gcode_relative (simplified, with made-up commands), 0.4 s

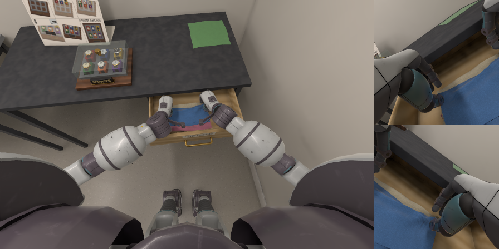R 556 -97 771, 31 7 -95, 92 23 31, 19, tips 21 38 153, 29 78 155, 6 77 155. L 523 101 773, 31 0 -95, -95 -6 -31, 18, tips 21 -39 153, 30 -77 155, 6 -77 155. Base. Head 0 66. Camera 92 0 1522, 41 0 -91, 0 -100 0

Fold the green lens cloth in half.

T1 G91 G1 X-5.1 Y-0.9 Z32.0 A0.0 B0.4 C0.0 S19.2
T2 G91 G1 X-6.7 Y-0.5 Z31.7 A0.4 B0.5 C-0.1 S18.4
